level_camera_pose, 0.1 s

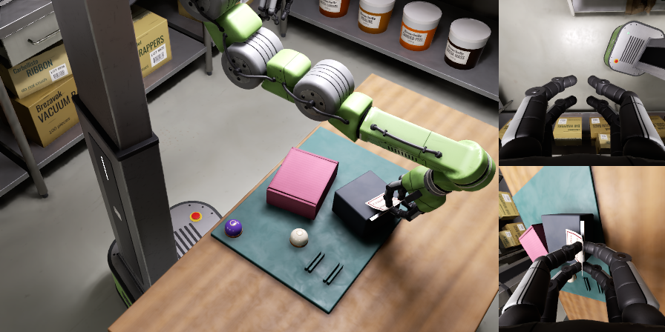R 327 976 790, -27 89 37, 52 46 -71, 0, tips 19 -5 146, 18 7 145, -18 5 147, -18 -6 146. L 77 971 1539, 0 100 0, -65 0 -76, 15, tips 19 16 147, 18 -15 146, -18 -16 146, -18 16 146. Base. Camera 1972, 0 73 68, 100 0 0
R582744447473589537552546429000t500500500i500500500m500500500r500500500 L519743635500600500435500424015t500500500i500500500m500500500r500500500 B500500500

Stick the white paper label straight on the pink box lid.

R582736448473589536555546430000t500509496i500490496m500487494r500513494 L524743630500600500465500406016
